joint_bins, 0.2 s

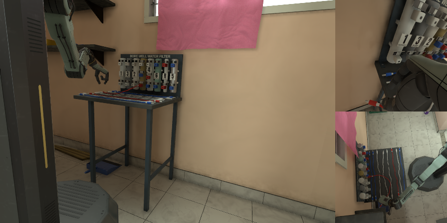R joints -28 43 75 -34 -94 76, 772 250 803, 22 17 -96, 62 -79 0, 11, tips 20 35 148, 21 78 150, 8 52 89, -13 48 80. Torso joints 449. Base. Camera -565 -648 887, 95 23 -20, 24 -97 5

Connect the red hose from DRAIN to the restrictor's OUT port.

128 130 117 128 132 131 25 128 128 128 128 128 128 128 128 128 128 128 128 128 128 128 128
